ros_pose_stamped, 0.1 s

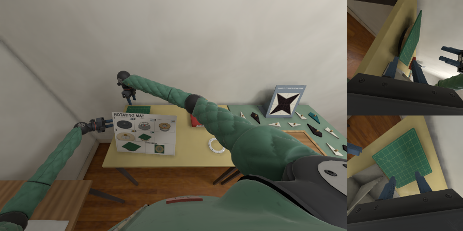R 899 128 194, 0 0 -100, 86 -51 0, 52. L 810 297 80, 34 -86 -39, 15 -36 92, 36. Base. Head -14 48. Camera 144 -14 814, 64 -17 -75, -25 -97 1
right_pose: {position: {x: 0.8991, y: 0.1283, z: 0.1941}, orientation: {x: 0.870, y: 0.493, z: 0.001, w: 0.001}}
right_gripper: {position: 0.0517}
left_pose: {position: {x: 0.8100, y: 0.2974, z: 0.0800}, orientation: {x: 0.818, y: 0.158, z: 0.105, w: 0.544}}
left_gripper: {position: 0.0357}
base: {forward: 0.0000, left: 0.0000, turn_left: 0.000}
head: {pan: -0.250, tilt: 0.838}

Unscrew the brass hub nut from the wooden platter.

right_pose: {position: {x: 0.8981, y: 0.1281, z: 0.1950}, orientation: {x: 0.870, y: 0.493, z: 0.001, w: 0.002}}
left_pose: {position: {x: 0.8106, y: 0.2929, z: 0.0725}, orientation: {x: 0.819, y: 0.159, z: 0.105, w: 0.541}}
